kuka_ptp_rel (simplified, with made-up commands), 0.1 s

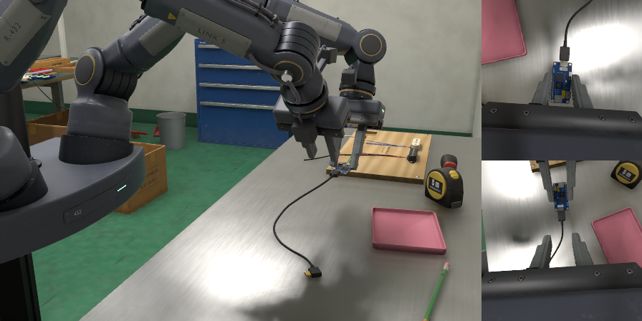R joints -21 54 -7 69 25 51 100, 593 68 923, 8 59 -80, 99 -14 0, 31. L joints -16 61 -47 58 45 80 58, 611 175 874, -6 -42 -91, -99 14 0, 29. Torso joints 463. Camera 782 -786 1179, -35 89 -30, 93 37 -1

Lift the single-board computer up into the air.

L: PTP_REL {A1 -0.16, A2 -0.40, A3 -0.05, A4 -0.36, A5 -0.25, A6 0.59, A7 0.45}
L: GRIP(0.0)
